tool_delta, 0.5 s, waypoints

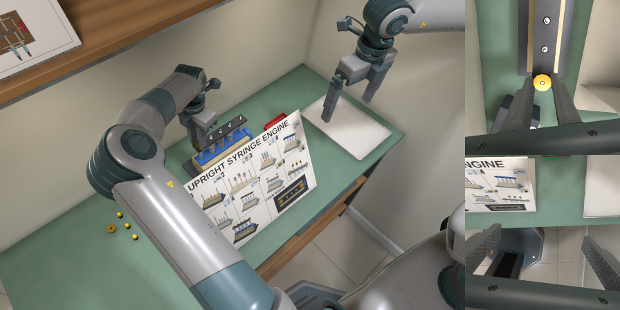R 297 611 564, 0 100 0, 87 0 49, 128. L -108 801 587, 0 100 0, 80 0 -60, 26. Base. Camera 977, 0 83 56, 100 0 0

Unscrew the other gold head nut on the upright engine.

R500500500500500500500 L501500501500500499515 B500500500
